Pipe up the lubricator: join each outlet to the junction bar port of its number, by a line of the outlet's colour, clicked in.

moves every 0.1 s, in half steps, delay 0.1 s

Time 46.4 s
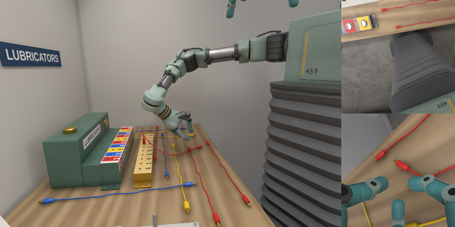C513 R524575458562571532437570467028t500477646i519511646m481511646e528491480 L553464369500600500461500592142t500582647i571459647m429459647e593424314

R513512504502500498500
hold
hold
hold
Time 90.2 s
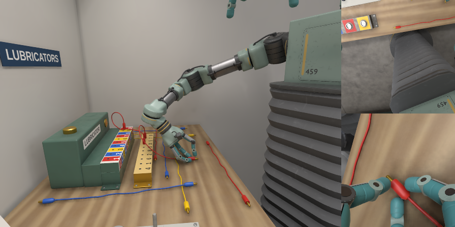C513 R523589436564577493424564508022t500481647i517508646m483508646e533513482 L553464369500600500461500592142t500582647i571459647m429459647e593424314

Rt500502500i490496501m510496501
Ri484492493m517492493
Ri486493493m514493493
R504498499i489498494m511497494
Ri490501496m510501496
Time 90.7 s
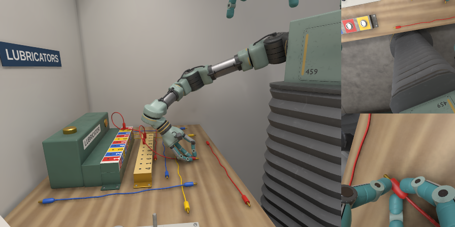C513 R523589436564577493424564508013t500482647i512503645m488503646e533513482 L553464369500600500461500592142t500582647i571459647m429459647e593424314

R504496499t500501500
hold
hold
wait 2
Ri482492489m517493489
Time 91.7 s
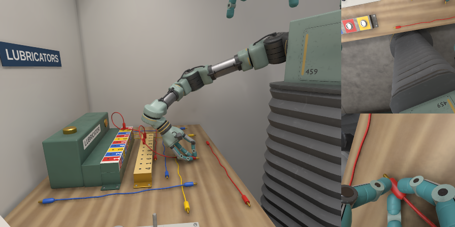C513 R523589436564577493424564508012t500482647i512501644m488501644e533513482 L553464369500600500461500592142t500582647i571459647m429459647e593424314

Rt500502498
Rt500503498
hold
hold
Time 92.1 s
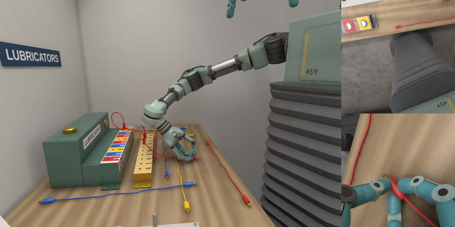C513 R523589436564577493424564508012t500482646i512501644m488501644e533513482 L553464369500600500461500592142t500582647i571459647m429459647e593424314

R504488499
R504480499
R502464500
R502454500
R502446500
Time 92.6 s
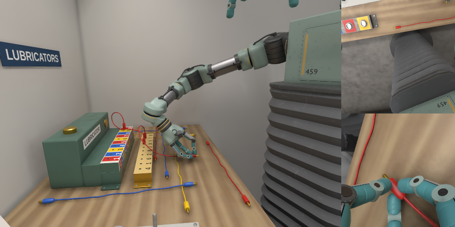C513 R523586436564577493424564508012t500482646i512501644m488501644e533512483 L553464369500600500461500592142t500582647i571459647m429459647e593424314

R504446499
R504460499
hold
R502490500
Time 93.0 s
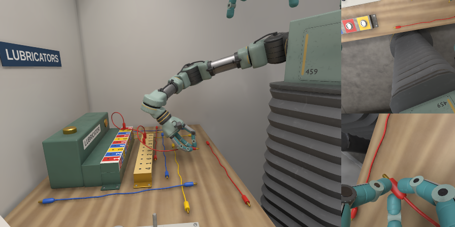C513 R523578436564577493424564508012t500482646i512501644m488501644e533507486 L553464369500600500461500592142t500582647i571459647m429459647e593424314

hold
hold
hold
R494478501
R482458505
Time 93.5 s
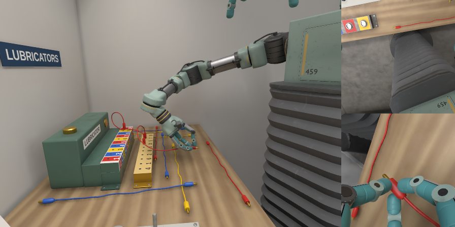C513 R523578436564577493424564508012t500482646i512501644m488501644e533506486 L553464369500600500461500592142t500582647i571459647m429459647e593424314

R465428509501498510500
R455408513503498520500
R443388514505496534500
R438376517504496544500
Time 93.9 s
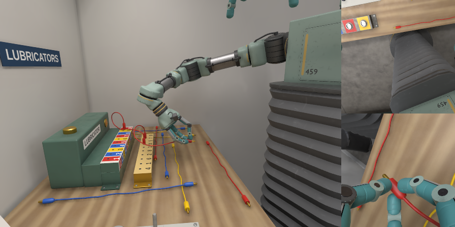C513 R518569438560579494421561508012t500482646i512501644m488501644e532500487 L553464369500600500461500592142t500582647i571459647m429459647e593424314

R432370520503494552500
R426372521504494558500
R420384522503494560500
R413398525503494560500e509464521
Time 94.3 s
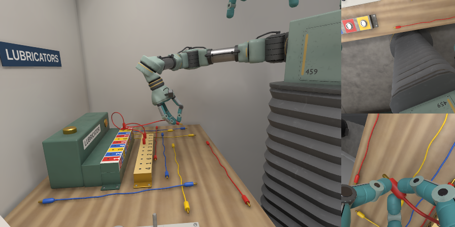C513 R506548441536593498407536507012t500482646i512501644m488501644e533487493 L553464369500600500461500592142t500582647i571459647m429459647e593424314

R405414528503494560500e509482517
R399428529503492560500
R393444530503492562500
R389456530501492563500
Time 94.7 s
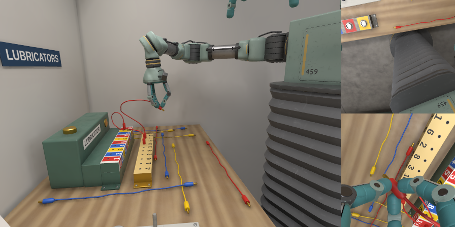C513 R489533447502600501400502504012t500482646i512501644m488501644e536482497 L553464369500600500461500592142t500582647i571459647m429459647e593424314

R386472533501494563500
R382486535499494563500
R382514535499494563500
R386542535499492563500
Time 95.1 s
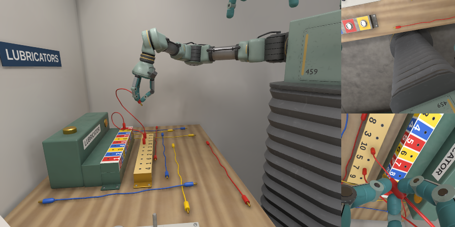C513 R468528453467594502406467500012t500482646i512501644m488501644e538485500 L553464369500600500461500592142t500582647i571459647m429459647e593424314

R409576527498492557500
R436598521498494553500
R467606511498494543500
R490600503499496536500
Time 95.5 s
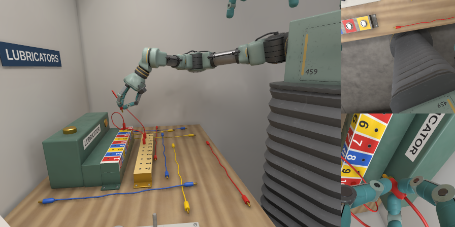C513 R450537459438578500422438497012t500482646i512501644m488501644e541494503 L553464369500600500461500592142t500582647i571459647m429459647e593424314

R504586499498496527500
R508572499499496518500
R508552499
R506536499
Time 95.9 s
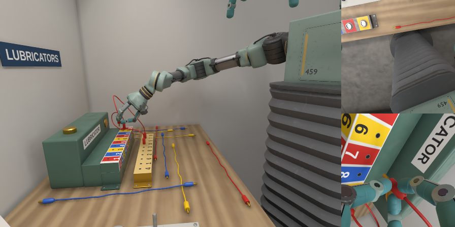C513 R448553459425566498434425496012t500482646i512501644m488501644e545503506 L553464369500600500461500592142t500582647i571459647m429459647e593424314

R504518499
hold
hold
hold
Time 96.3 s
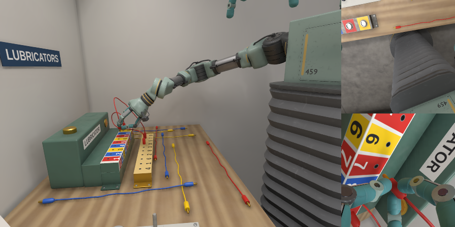C513 R448558459424565498436424495012t500482646i512501644m488501644e546505506 L553464369500600500461500592142t500582647i571459647m429459647e593424314

R507508495498500498500
R509520493495500497500e495504493
R507524495
R502518500
R498510502
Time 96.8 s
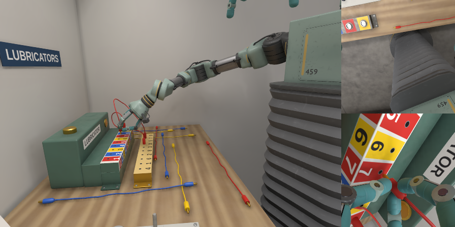C513 R449561459425566496434425497012t500482646i512501644m488501644e545506505 L553464369500600500461500592142t500582647i571459647m429459647e593424314

R498508502
R500506500
hold
R504500497
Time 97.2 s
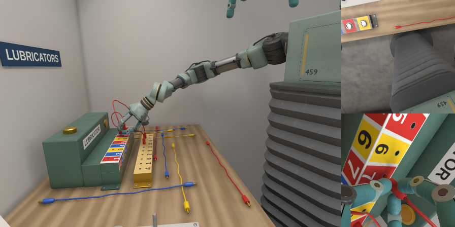C513 R448563459425566496434425497012t500482646i512501644m488501644e545506505 L553464369500600500461500592142t500582647i571459647m429459647e593424314

hold
hold
hold
hold
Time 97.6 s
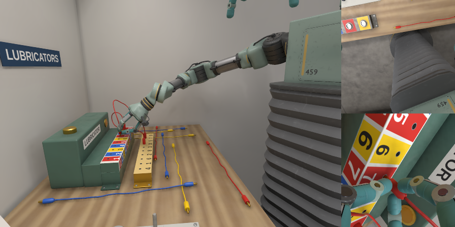C513 R448563459425566496434425497011t500483646i512501644m488501644e545507505 L553464369500600500461500592142t500582647i571459647m429459647e593424314

R502498500500502488500
R502498500503502475500
R500496500503500465500
R500494498503500463500t500499502
R502496498502500473500
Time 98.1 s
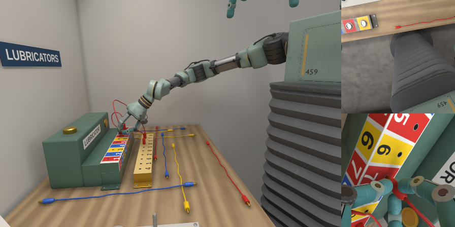C513 R448564459432573497427432497011t500484645i512502644m488501644e543505502 L553464369500600500461500592142t500582647i571459647m429459647e593424314

R504496497t500499501
hold
hold
hold
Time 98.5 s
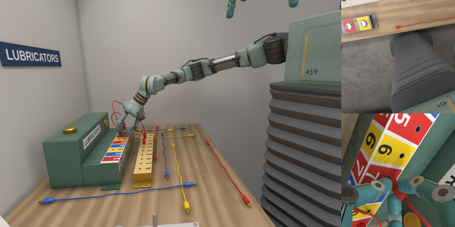C513 R448564459441581498419441496011t500483647i512502644m488501644e540503500 L553464369500600500461500592142t500582647i571459647m429459647e593424314

hold
hold
R504500499
R506504499
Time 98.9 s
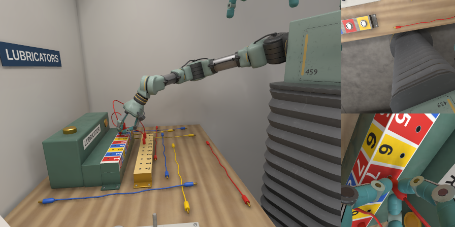C513 R448564459441581498419441496011t500483647i512502644m488501644e540503500 L553464369500600500461500592142t500582647i571459647m429459647e593424314

R506506499
R506510499
R504512499
hold
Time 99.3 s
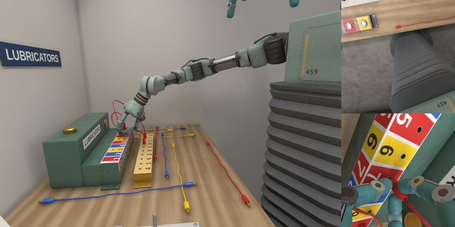C513 R448564459441580498420441496011t500483647i512502644m488502644e540503500 L553464369500600500461500592142t500582647i571459647m429459647e593424314

R502508500
hold
hold
R504500499499500494500i487497494m513497494
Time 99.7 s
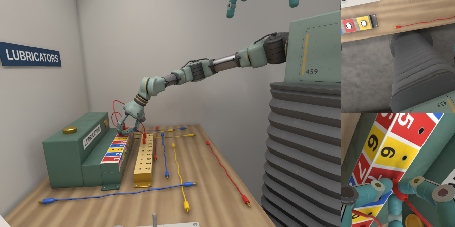C513 R448565459441580498420441497011t500483647i512502644m488502644e540504500 L553464369500600500461500592142t500582647i571459647m429459647e593424314

R502496500501500490500i495499498m505499498
R502496498502500484500t500499500i501500500m499500500
R500494498503500477500t500497500i502501500m498501500
R496490501503500465500t500497500i502501500m498502500
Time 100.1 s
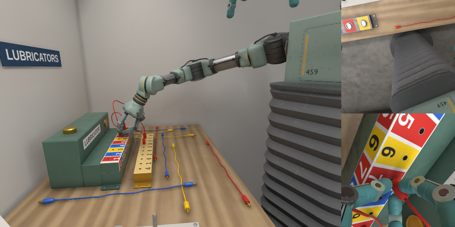C513 R448565459444583497417444496013t500483647i513503645m487502645e539503498 L553464369500600500461500592142t500582647i571459647m429459647e593424314

R492484499503500453500
R492478497503500451500t500499500i501501500m499501500
R492474497503500453500
R493474497502500461500
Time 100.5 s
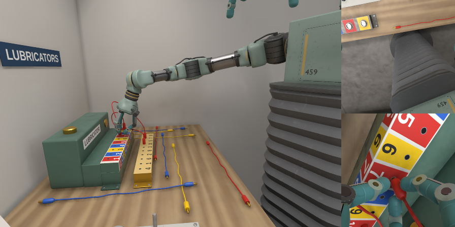C513 R447564459469595499405469496018t500480647i515504645m485504645e530500484 L553464369500600500461500592142t500582647i571459647m429459647e593424314

R498480498503500475500i501502500m499502500
R504488497502500488500i502504501m498504501
Ri502505502m498504502
R506496501m498504502
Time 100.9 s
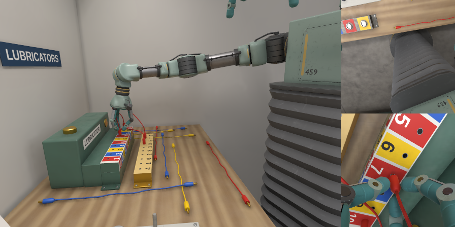C513 R446561459483599499402483495021t500480647i516506645m484506645e526497473 L553464369500600500461500592142t500582647i571459647m429459647e593424314

hold
Rt500506500i496499500m504499500
R506494499m505498500
R506494501t500506500i495498500m505498500
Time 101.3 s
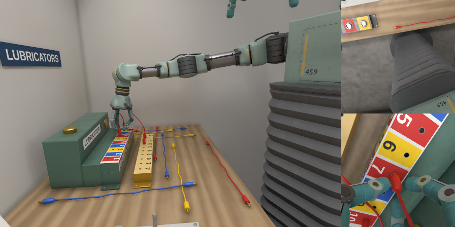C513 R446561459483599499402483495019t500483647i515508647m484508647e526497473 L553464369500600500461500592142t500582647i571459647m429459647e593424314

Rt500506500i496498500m505498500
Rt500506500i496498500m505497500
R506494501t500501500i496497500m505497500
Rt500499499i496497500m505497500
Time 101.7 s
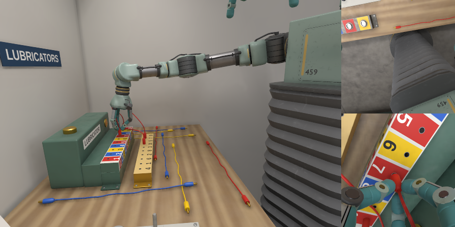C513 R446561459483599499402483496008t500488648i511506647m490506647e526497474 L553464369500600500461500592142t500582647i571459647m429459647e593424314

Rt500503498i499499499m502499499
Rt500509496i493496495m508496495
R508498497t500509497m507496495
R508502497
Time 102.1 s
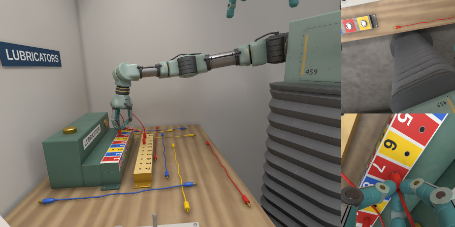C513 R446561460483599499402483496004t500489646i510505647m492504647e526497474 L553464369500600500461500592142t500582647i571459647m429459647e593424314

R508508499
R508516499
R506524499
R506530499
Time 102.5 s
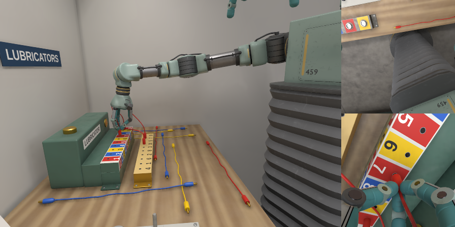C513 R447561459482598499402482496003t500492646i510506646m493505646e526498474 L553464369500600500461500592142t500582647i571459647m429459647e593424314

R504534499
R504538501
hold
R504532501
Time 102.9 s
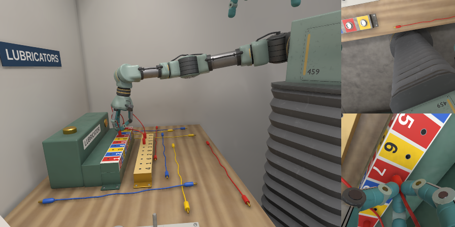C513 R447562459482598499402482496003t500492645i510507646m493506646e526498473 L554464369500600500461500592142t500582647i571459647m429459647e593424315

R502516500
R502504500
R502496500
R504492499
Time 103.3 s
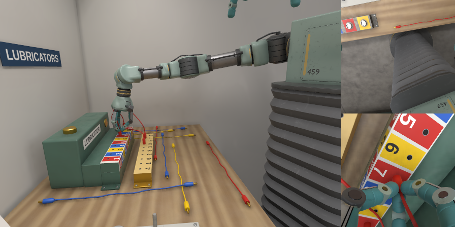C513 R447563459482598499402482496004t500492646i510506646m493505646e526499473 L553464369500600500461500592142t500582647i571459647m429459647e593424315

R504492499
hold
hold
hold
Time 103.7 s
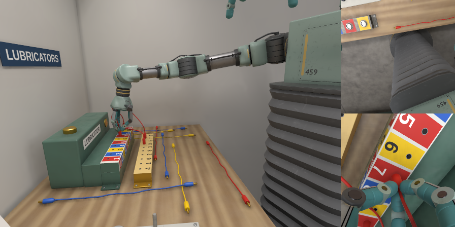C513 R447563460483599499402483495003t500491646i510505646m493504646e526498474 L553464369500600500461500592142t500582647i571459647m429459647e593424315

hold
Rt500505498
Rt500500498i497499498m501500498
Rt500493500i504503500m493504500
Rt500488500i509506500m489507500
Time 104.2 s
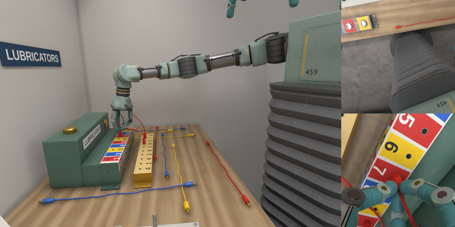C513 R447562459483599499402483496004t500490646i510505646m492504645e526498474 L553464369500600500461500592142t500582647i571459647m429459647e593424314

Rt500489501i509506501m489507502
Ri506504501m493504501
hold
hold
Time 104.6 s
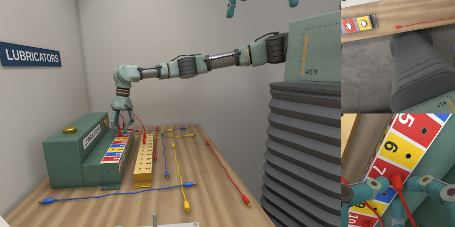C513 R446562460483599499402483496028t500478647i519511647m481511646e526498474 L553464369500600500461500592142t500582647i571459647m429459647e593424314

hold
R506494499
R506488499
R508470501500498500500
R513448506500494498500
R527422516500482488500
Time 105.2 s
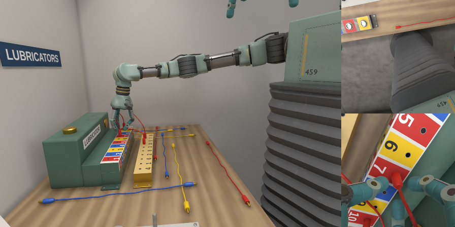C513 R447560460483599499402483495028t500478647i519511647m481511646e526498474 L553464369500600500461500592142t500582647i571459647m429459647e593424314

R540406527503470479500
R556402538506458473500
R565408547508450473500e498446514
R574424554510444474500e507460533
